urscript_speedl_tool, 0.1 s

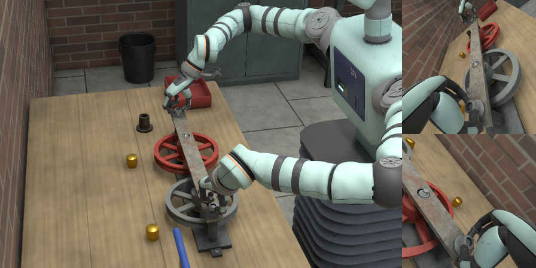R -65 868 1487, 2 100 -3, -92 1 -39, 8, tips 15 24 91, 15 51 91, 6 37 53. L 27 867 1051, -1 100 -1, 66 0 -75, 8, tips 15 -25 90, 15 -52 92, 6 -38 52. Base. Camera 970, 0 53 85, 100 0 0

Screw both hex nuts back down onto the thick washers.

speedl(in_tool([-0.006, -0.002, 0.000, -0.03, -0.04, 1.93]), a=5) # right
rq_move(255) # right
set_thumb([0.000, 0.000, 0.000]) # right
set_index([0.000, 0.000, 0.000]) # right
set_middle([0.000, 0.000, 0.000]) # right
speedl(in_tool([0.005, 0.000, 0.005, -0.03, 0.03, 1.91]), a=5) # left
rq_move(255) # left
set_thumb([0.000, 0.000, 0.000]) # left
set_index([0.000, 0.000, 0.000]) # left
set_middle([0.000, 0.000, 0.000]) # left
set_base([0.000, 0.000, 0.00])
